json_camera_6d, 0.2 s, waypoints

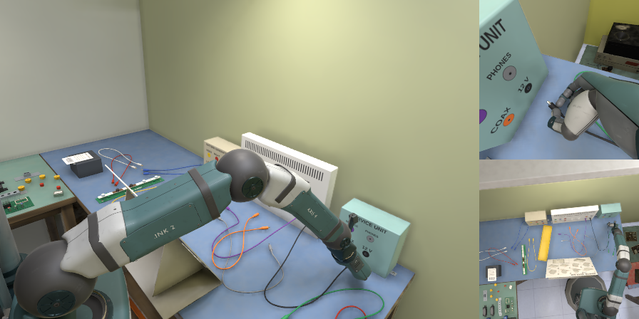R 341 326 941, 6 32 94, 65 71 -28, 1, tips 18 33 108, 19 54 109, 6 45 64. Base. Camera 720, 5 -90 -43
{"arm": {"position": [0.341, 0.326, 0.941], "rotation": [0.757, -0.632, 0.165, 0.650, 0.705, -0.283], "gripper": 0.001, "thumb": [0.018, 0.033, 0.108], "index": [0.019, 0.054, 0.109], "middle": [0.006, 0.045, 0.064]}, "base": [0.000, 0.000, 0.000]}

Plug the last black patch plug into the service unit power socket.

{"arm": {"position": [0.328, 0.329, 0.940], "rotation": [0.646, -0.722, 0.247, 0.762, 0.595, -0.257], "gripper": 0.001, "thumb": [0.018, 0.037, 0.105], "index": [0.020, 0.048, 0.106], "middle": [0.006, 0.045, 0.065]}, "base": [0.000, 0.000, 0.000]}
